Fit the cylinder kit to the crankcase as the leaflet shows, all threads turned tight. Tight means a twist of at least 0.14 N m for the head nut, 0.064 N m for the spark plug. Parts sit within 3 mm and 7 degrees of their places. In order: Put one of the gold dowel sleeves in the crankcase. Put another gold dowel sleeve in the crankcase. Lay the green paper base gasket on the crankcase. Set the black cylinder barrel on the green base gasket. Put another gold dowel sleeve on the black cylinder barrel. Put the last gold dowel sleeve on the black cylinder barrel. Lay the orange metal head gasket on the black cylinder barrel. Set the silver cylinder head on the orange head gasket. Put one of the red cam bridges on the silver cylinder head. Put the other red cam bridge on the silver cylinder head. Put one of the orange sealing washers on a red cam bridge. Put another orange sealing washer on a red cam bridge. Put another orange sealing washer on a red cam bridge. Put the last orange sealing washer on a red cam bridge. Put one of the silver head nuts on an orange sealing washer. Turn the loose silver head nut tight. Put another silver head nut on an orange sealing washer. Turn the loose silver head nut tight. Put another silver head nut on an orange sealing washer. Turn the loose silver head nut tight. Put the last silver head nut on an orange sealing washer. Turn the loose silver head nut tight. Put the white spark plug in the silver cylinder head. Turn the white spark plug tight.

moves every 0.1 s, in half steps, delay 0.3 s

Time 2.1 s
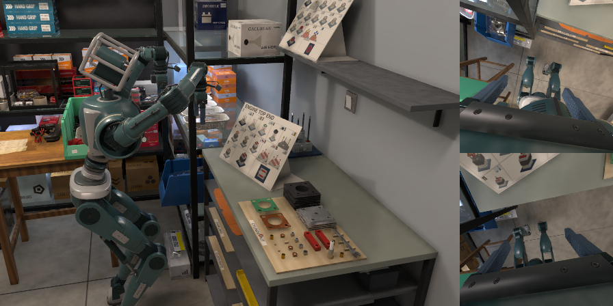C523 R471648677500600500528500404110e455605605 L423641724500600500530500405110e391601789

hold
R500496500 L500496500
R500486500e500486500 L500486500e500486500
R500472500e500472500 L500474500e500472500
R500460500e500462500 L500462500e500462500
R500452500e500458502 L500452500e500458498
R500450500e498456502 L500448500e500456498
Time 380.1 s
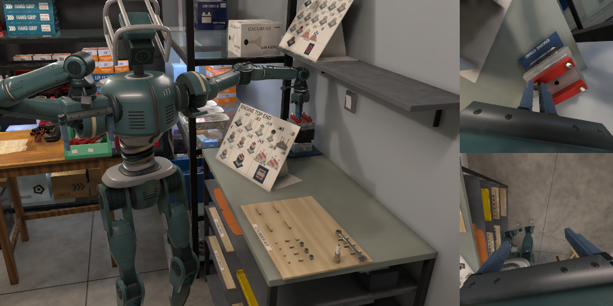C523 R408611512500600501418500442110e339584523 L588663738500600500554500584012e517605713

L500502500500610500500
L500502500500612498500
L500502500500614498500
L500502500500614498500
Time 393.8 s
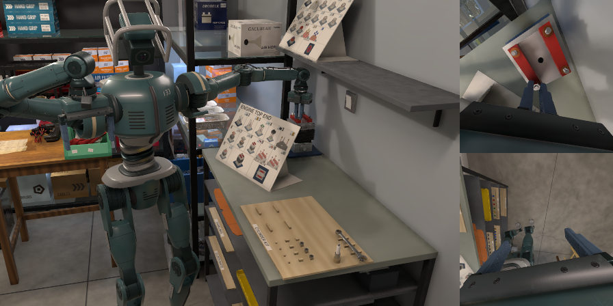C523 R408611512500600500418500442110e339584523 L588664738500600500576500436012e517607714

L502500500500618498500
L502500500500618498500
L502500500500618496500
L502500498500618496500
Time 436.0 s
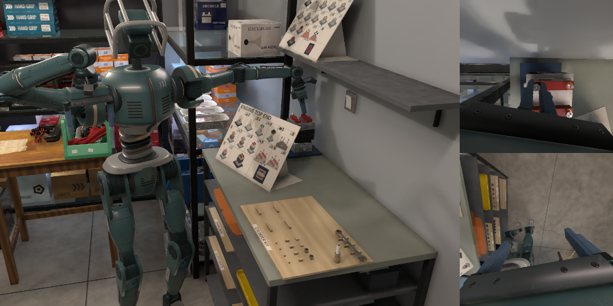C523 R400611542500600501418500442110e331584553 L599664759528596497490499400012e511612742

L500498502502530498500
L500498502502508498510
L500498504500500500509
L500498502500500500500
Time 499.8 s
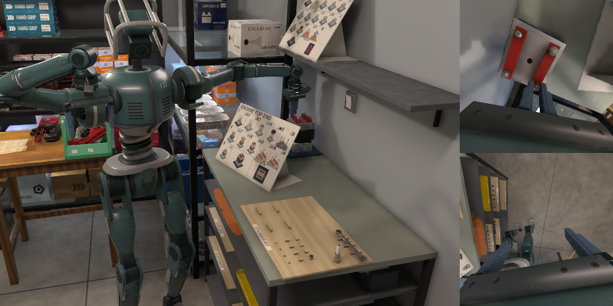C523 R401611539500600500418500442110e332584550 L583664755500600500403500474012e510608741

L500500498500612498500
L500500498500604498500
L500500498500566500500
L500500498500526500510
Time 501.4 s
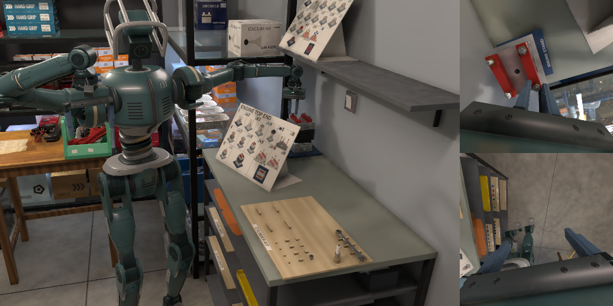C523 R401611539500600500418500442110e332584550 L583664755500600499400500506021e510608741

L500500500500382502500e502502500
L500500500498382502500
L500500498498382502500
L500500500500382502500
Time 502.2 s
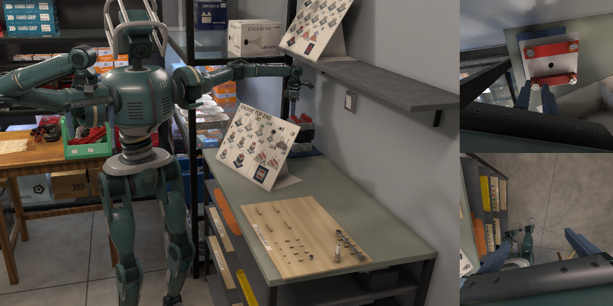C523 R401611539500600500418500442110e332584550 L583664755500600500512500401021e510607741

L500500500500382502500
L500500500498382502500
L500500500498380502500e502504500
L500500500500380502500
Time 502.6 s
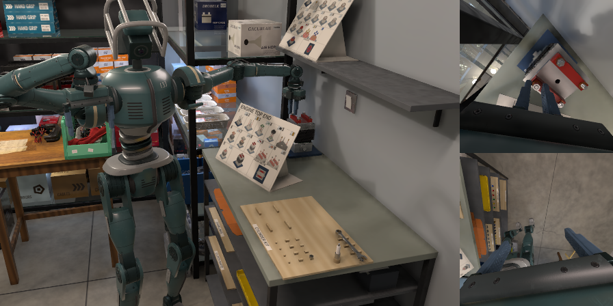C523 R401611539500600500418500442110e332584550 L583664755500600500584500446021e510606740

L500500500500382502500
L500500500500384502500
L500500500500386502500
L500500500500398502500
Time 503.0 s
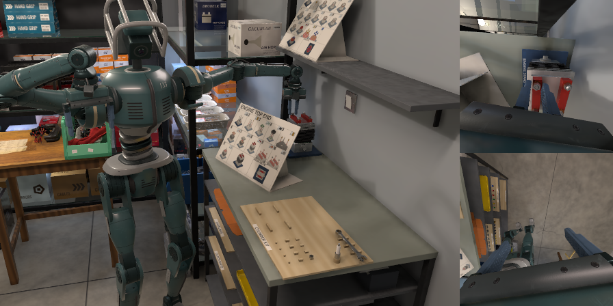C523 R401611539500600500418500442110e332584550 L583664755500600500595500531021e510606740

L500500500500436500500
hold
hold
hold
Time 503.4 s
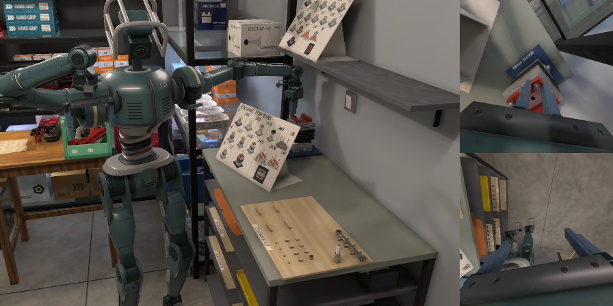C523 R401611539500600500418500442110e332584550 L583664755500600500546500589021e510606740

L500500500500500500488
hold
L500500502
hold
hold
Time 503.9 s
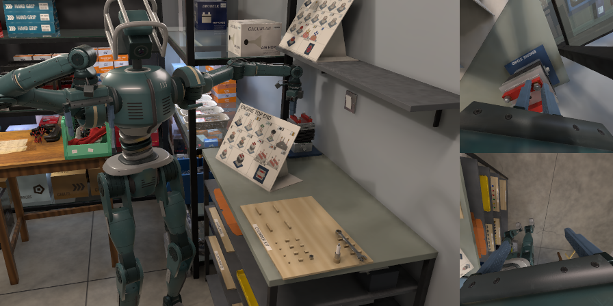C523 R401611539500600500418500442110e332584550 L583664755500600500542500591016e510605740

hold
L500500500500526500500
L500500500500572500500
L500500500500606500500
L500500498500616498500
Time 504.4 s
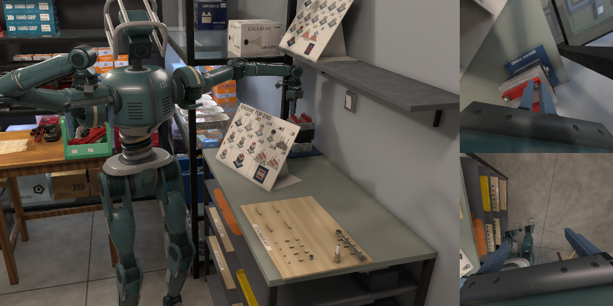C523 R401611539500600500418500442110e332584550 L583664755501600500544499590012e510606740

L500500498500618498500
L500500498500618498500
L500500500500618498500
L500500500500618498500
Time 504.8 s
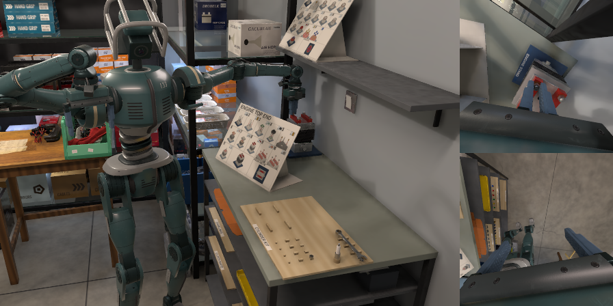C523 R401611539500600500418500442110e332584550 L583664755500600500594500535012e510606740

L500500498500618498500
L500500498500618498500
L498500498500618498500
L498500498500618498500
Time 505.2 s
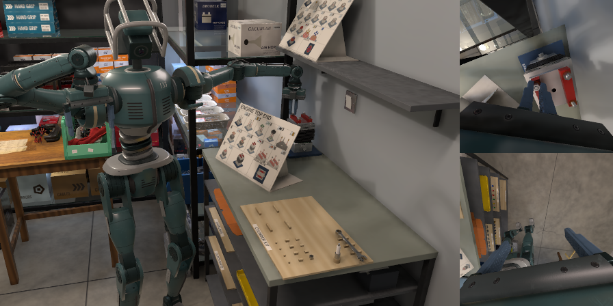C523 R401611539500600500418500442110e332584550 L583664755500600500587500450012e510607740

L498500500500618498500
L498500500500618498500
L498500500500616498500
L500500500500616498500
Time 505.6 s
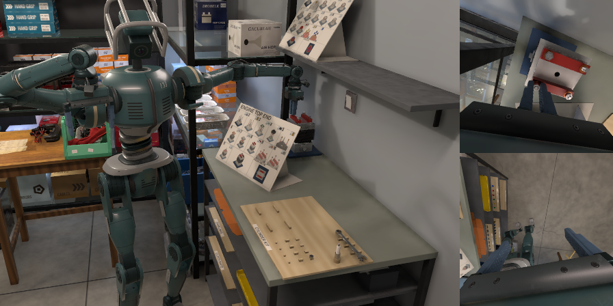C523 R401611539500600500418500442110e332584550 L583664755500600500517500402012e510607740

L500500500500618498500
L500500500502618498500
L500500500502618498500
L500500500500618498500
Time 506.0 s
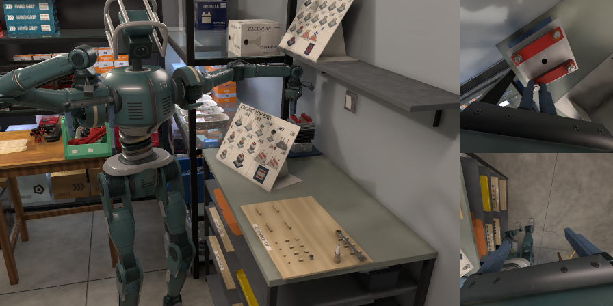C523 R401611539500600500418500442110e332584550 L583664755500600500436500423012e510608740

L500500500500618498500
L500500500500618496500
L500500500500618496500
L500500500500616498500
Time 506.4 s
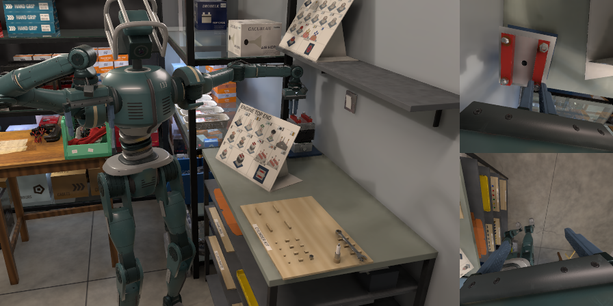C523 R401611539500600500418500442110e332584550 L583664755500600500400500500012e510608740

L500500500500590498500
L500500500500546498500
L500500500500512500510
L500500500500500500509
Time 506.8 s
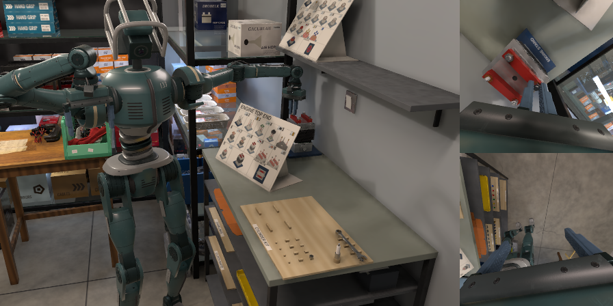C523 R401611539500600500418500442110e332584550 L583664755500600500434500575012e510609740

hold
hold
L500500500500474500500
L500500500500428502500
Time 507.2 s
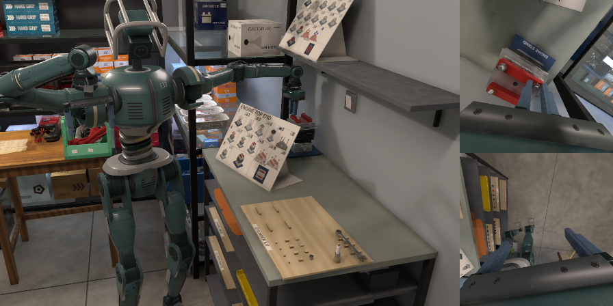C523 R401611539500600500418500442110e332584550 L583664755500600500443500582021e510609740

L500498500500394502500
L500500498500382502500
L500500500500382502500
L500500500500382502500
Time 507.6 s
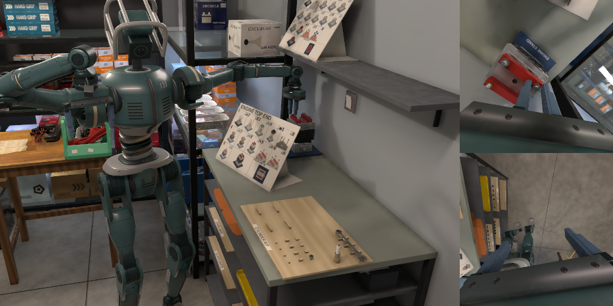C523 R401611539500600500418500442110e332584550 L583664755500600500418500558021e510608740

L500500500498382502500
L500500500498382502500e498504500
L500500502500380502500
L500500500500380502500
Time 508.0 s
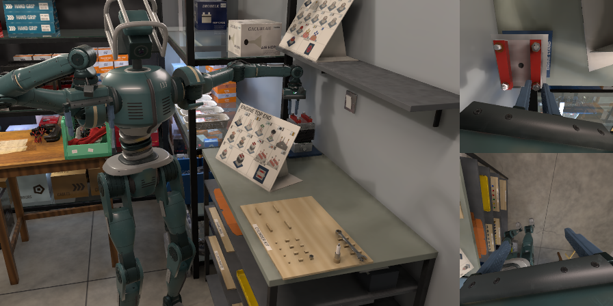C523 R401611539500600500418500442110e332584550 L583664755500600500403500474021e510608740

L500500500500382502500
L500500500500382502500
L500500500500382502500
L500500498498382502500
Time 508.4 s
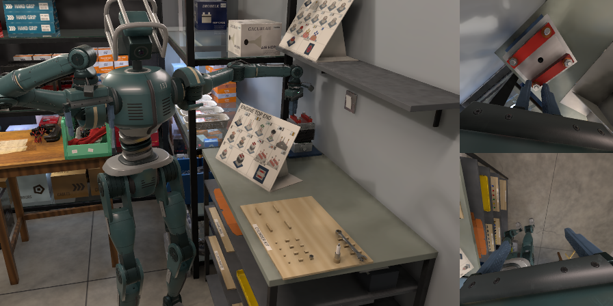C523 R401611539500600500418500442110e333585550 L583664755500600500459500409021e510608740

L500500500498382502500
L500500500500382502500
L500500500500380502500
L500500500500380502500
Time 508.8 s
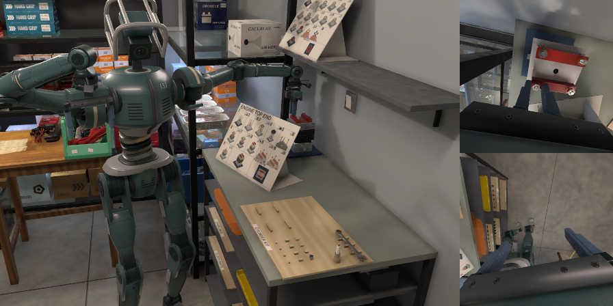C523 R401611539500600500418500442110e333585550 L583664755500600500544500410021e510607740

L500500500500382502500e496506502
L500500500498382502500
L500500500498382502500
L500500500500382502500
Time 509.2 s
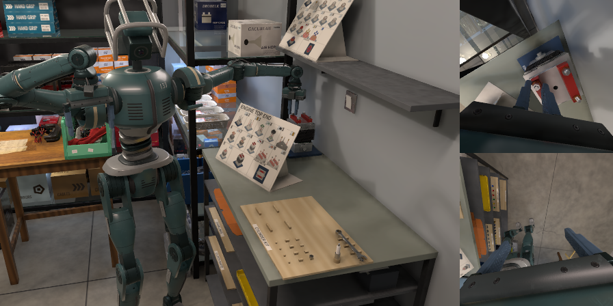C523 R401611539500600500418500442110e332584550 L583664755500600500597500477021e510607740

L500500498500384502500
L500500500500388502500
L500500502500416502500
L500500500500458500500
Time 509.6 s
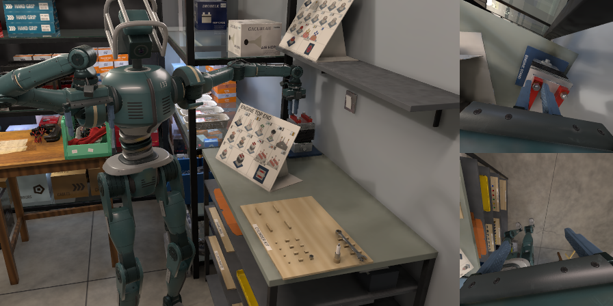C523 R401611539500600500418500442110e332584550 L583664755500600500580500560021e510607740

hold
hold
hold
L500500500500502500488
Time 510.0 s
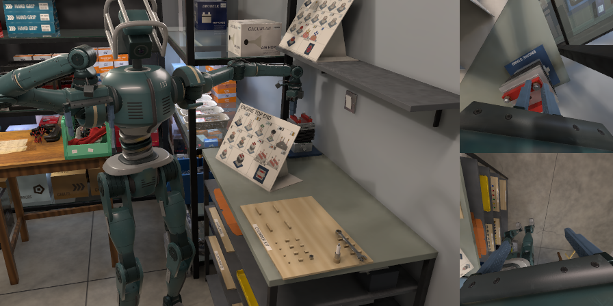C523 R401611539500600500418500442110e332584550 L583664755500600500542500591021e510606740

hold
L500500502500500500500
hold
L498500500500526500500
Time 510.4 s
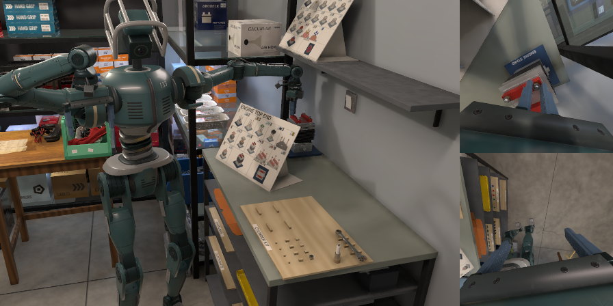C523 R401611539500600500418500442110e332584550 L583664755500600500543500590013e510606740

L498500500500572500500
L498500500500606498500
L500500500500616498500
L500500500500616498500
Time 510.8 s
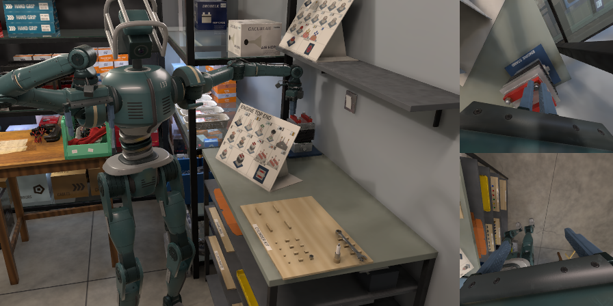C523 R401611539500600500418500442110e332584550 L583664755500600500563500578012e510606740

L498500500502618498500
L498500500502618498500
L498500500500618498500
L498500500500618498500
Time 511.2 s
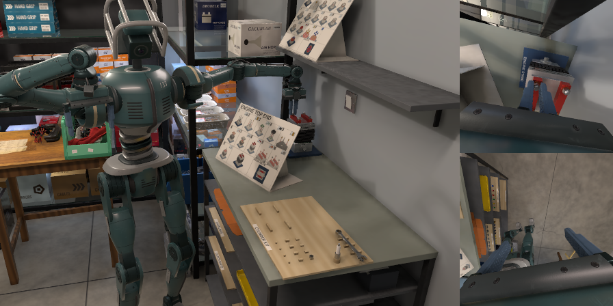C523 R401611539500600500418500442110e332584550 L583664755500600500600500502012e510607740

L498500500500618498500
L498500500500618498500
L498500500502616498500
L498500500502616498500
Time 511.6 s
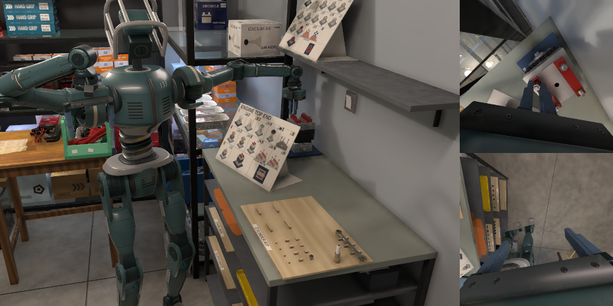C523 R401611539500600500418500442110e332584550 L583664755501600500566499425012e510607741

L498500500502618500500
L498500500500618500500
L498500500500618498500
L498500500500618498500
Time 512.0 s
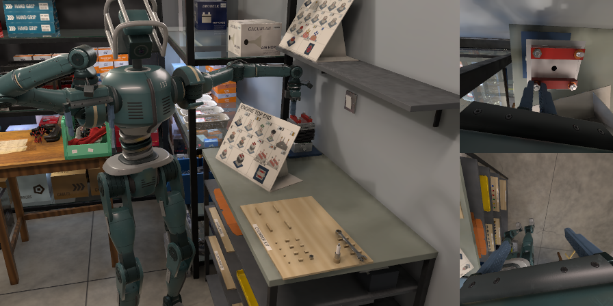C523 R401611539500600500418500442110e332584550 L583664755501600500485500401012e510608741

L498500500502618498500
L498500500502618498500
L500500500500618498500
L498500500500618498500
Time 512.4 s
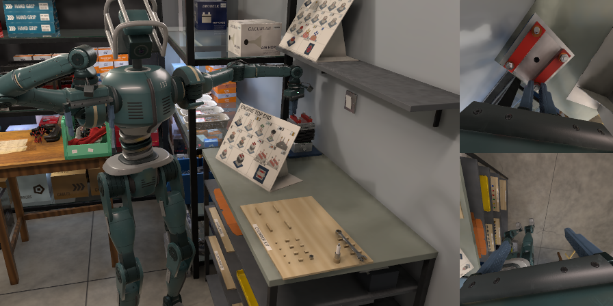C523 R401611539500600500418500442110e332584550 L583664755500600500415500448012e510608741

L498500500500616498500
L498500500502616498500
L498500500502618498500
L498500500500592498500
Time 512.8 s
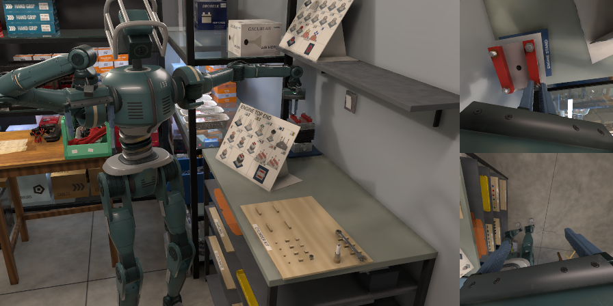C523 R401611539500600500418500442110e332584550 L583665755500600500405500532012e510608741

L498500500500546500500
L498500500500512500510
L498500500500500500509
hold
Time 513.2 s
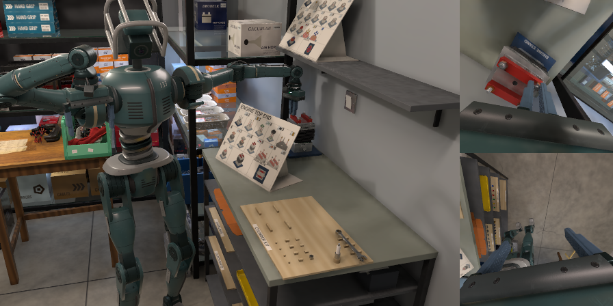C523 R401611539500600500418500442110e332584550 L583665755500600500443500582012e510609741

hold
L502500498500474500500
L502500500500428502500
L500500500498394502500
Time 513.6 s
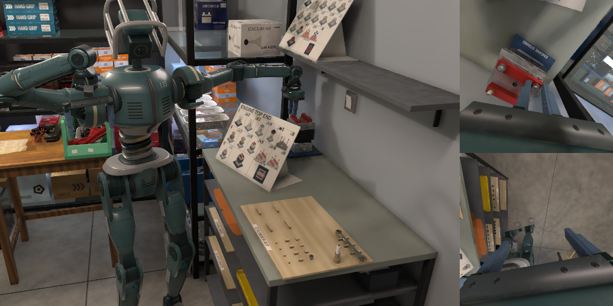C523 R401611539500600500418500442110e332584550 L583665755500600500443500582021e509609741

L500500500498382502500
L500500500500382502500
L500500500500382502500
L500500500500382502500
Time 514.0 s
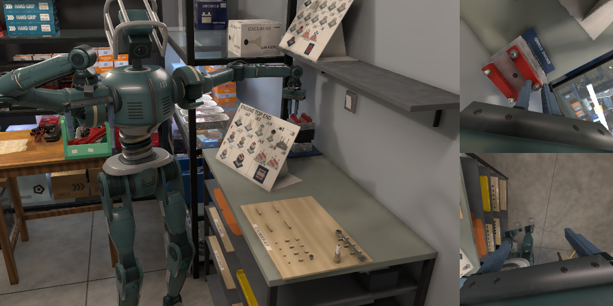C523 R401611539500600500418500442110e332584550 L583665755500600500404500528021e510608741

L500500500500382502500e502506500
L500500500498380502500
L500500500498380502500
L500498500500382502500
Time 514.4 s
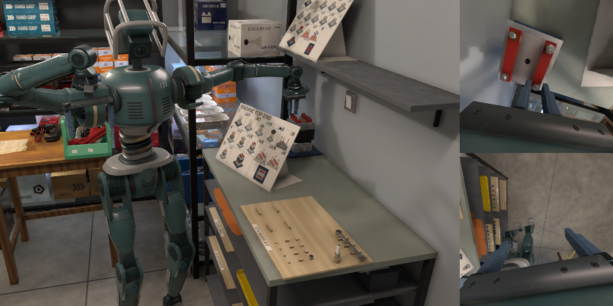C523 R401611539500600500418500442110e332584550 L583665755500600500417500444021e510608741

L500500500500382502500
L500500500500382502500
L500500500498382502500
L500500500498382502500
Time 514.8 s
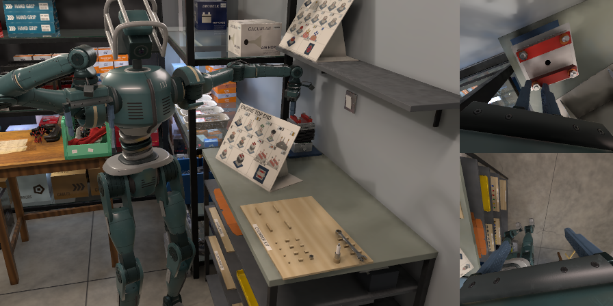C523 R401611539500600500418500442110e332584550 L583664755501600500491500400021e510608741

L498500500500380502500
L500500500500382502500
L500500500498382502500
L500500500498382502500
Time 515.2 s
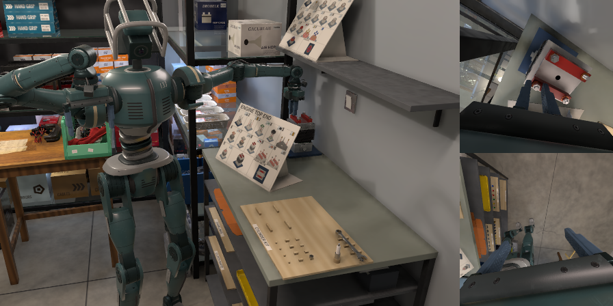C523 R401611539500600500418500442110e332584550 L583664755500600500571500429021e510607741

L500500500500382502500
L500500500500382502500
L500500500500380502500
L500500500500384502500
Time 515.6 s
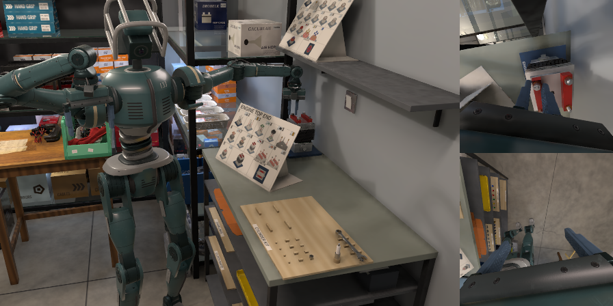C523 R401611539500600500418500442110e332584550 L583664755500600500600500509021e510606740

L500500500500388502500
L500500500500416500500
L500500500500460500500
hold
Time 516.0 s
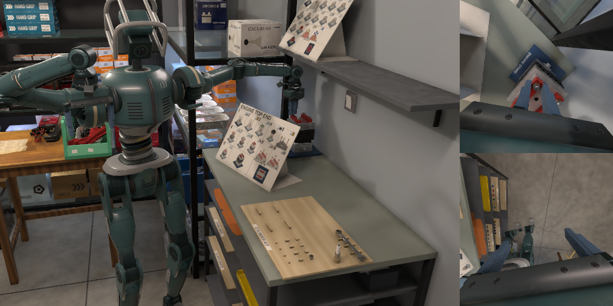C523 R401611539500600500418500442110e332584550 L583664755500600500558500581021e510605740

hold
L500500500500500500488
hold
hold
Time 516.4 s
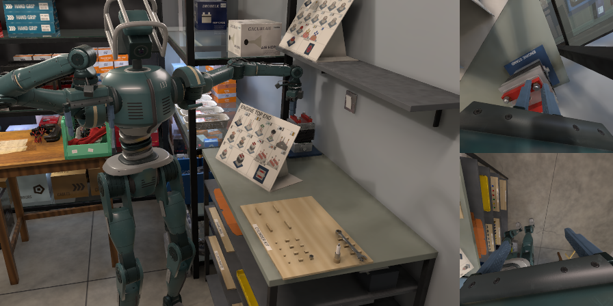C523 R401611539500600500418500442110e332584550 L583664755500600500543500590021e510605740

L500502500
L500502500500508500500
L500502500500548500500
L500502500500592498500
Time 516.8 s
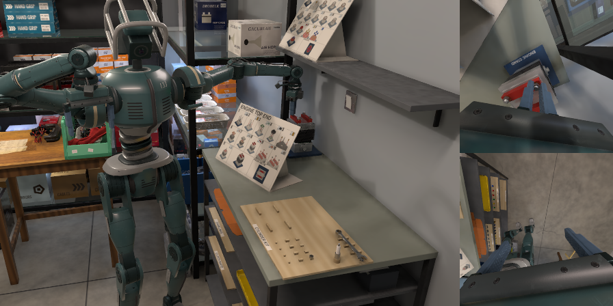C523 R401611539500600500418500442110e332584550 L583664755500600500542500591012e510605740

L500502500500614498500
L500502500500618498500
L500502498500618498500
L500502498500618498500
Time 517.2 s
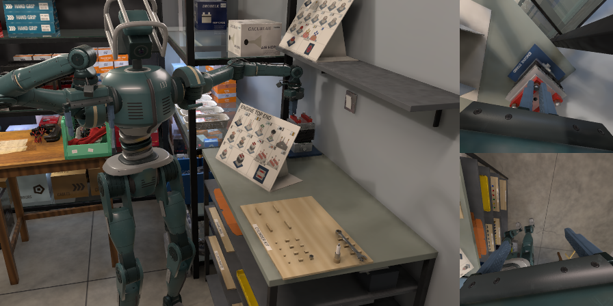C523 R401611539500600500418500442110e332584550 L583664755501600500584499554012e510606740

L500502498500618498500
L500502498502618498500
L498500498502616498500
L498500500500616500500
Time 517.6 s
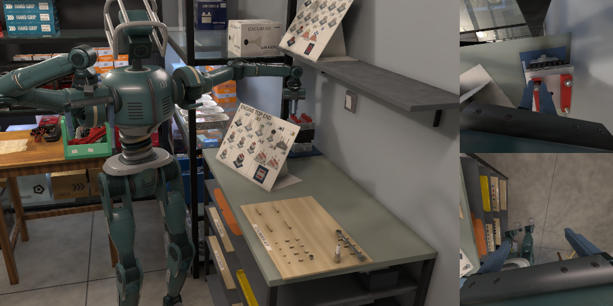C523 R401611539500600500418500442110e332584550 L583665755501600500595499470012e510607740

L498500500500618500500
L498500500500618498500
L498500500500618498500
L498500500500618498500
